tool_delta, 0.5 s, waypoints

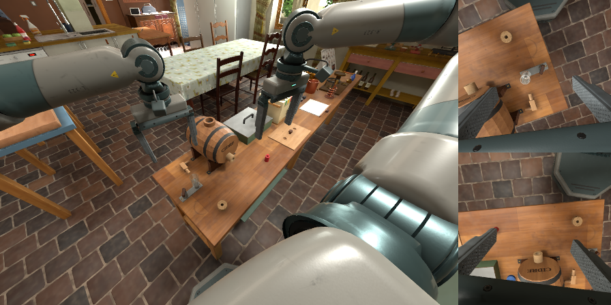R 152 320 417, 0 100 0, -83 0 -55, 128. L -177 360 354, 0 100 0, -83 0 -55, 128. Base. Camera 729, 0 73 69, 100 0 0

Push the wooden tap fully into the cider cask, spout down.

R500500500500500500500 L500500500 B493356555
